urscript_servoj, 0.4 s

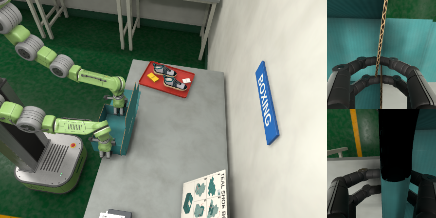R joints -7 24 21 41 32 -102 -51, 593 -131 819, 2 0 -100, 0 100 0, 8, tips 18 -7 124, 18 17 126, -18 17 127, -18 -6 127. L joints -7 23 26 41 34 -108 -48, 603 133 854, 2 0 -100, 0 100 0, 0, tips 18 0 138, 18 -14 136, -18 -7 130, -18 7 130. Torso joints 791. Base. Camera 892 -656 2014, -2 59 -80, 99 13 7
servoj([-0.1287, 0.4183, 0.3582, 0.7202, 0.5563, -1.7857, -0.8842]) # right
rq_move(239) # right
set_thumb([0.018, -0.007, 0.124]) # right
set_index([0.018, 0.017, 0.126]) # right
set_middle([-0.018, 0.017, 0.127]) # right
set_ring([-0.018, -0.006, 0.127]) # right
servoj([-0.1245, 0.4047, 0.4589, 0.7093, 0.6021, -1.8888, -0.8381]) # left
rq_move(255) # left
set_thumb([0.018, 0.000, 0.138]) # left
set_index([0.018, -0.014, 0.136]) # left
set_middle([-0.018, -0.007, 0.130]) # left
set_ring([-0.018, 0.007, 0.130]) # left
set_torso([0.791])
set_base([0.000, 0.000, 0.0000])

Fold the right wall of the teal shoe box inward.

servoj([-0.1313, 0.4496, 0.3102, 0.6833, 0.5318, -1.7333, -0.9096]) # right
rq_move(241) # right
set_ring([-0.018, -0.005, 0.127]) # right
servoj([-0.1248, 0.4231, 0.4415, 0.6933, 0.5964, -1.8761, -0.8451]) # left
set_thumb([0.018, -0.012, 0.129]) # left
set_index([0.018, -0.003, 0.132]) # left
set_middle([-0.018, 0.003, 0.124]) # left
set_ring([-0.018, -0.003, 0.125]) # left
set_torso([0.789])
